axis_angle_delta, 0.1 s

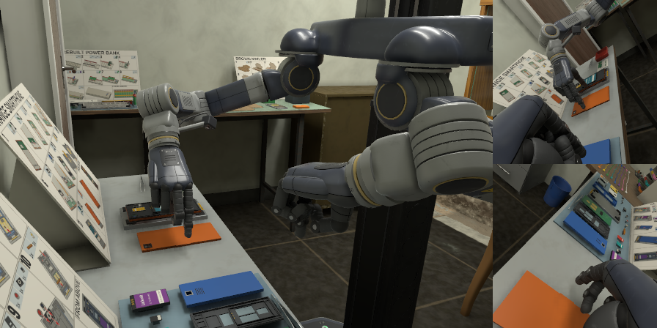R 465 54 42, 2 -1 -100, -2 100 -1, 77, tips 15 -9 124, 19 104 125, 5 63 110, -10 40 66, -21 39 60. L 356 332 134, 12 -32 -94, -32 88 -34, 0, tips 21 -44 81, 17 -48 125, 6 -44 75, -10 -40 66, -22 -39 60. Base. Camera 611 757 380, -36 -88 -30, -93 36 3

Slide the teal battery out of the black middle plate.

right gripper: 7.1; thumb: 0.0 -0.2 -0.1; index: -0.5 0.2 -0.1; middle: 0.1 -1.9 -3.1; ring: 0.0 0.0 0.0; little: 0.0 0.0 0.0
left position: 0.0 0.0 0.0; thumb: 0.0 0.0 0.0; index: 0.0 -0.1 0.0; middle: 0.0 0.0 0.0; ring: 0.0 0.1 0.0; little: 0.0 0.1 0.0
base: 0.0 0.0 0.0
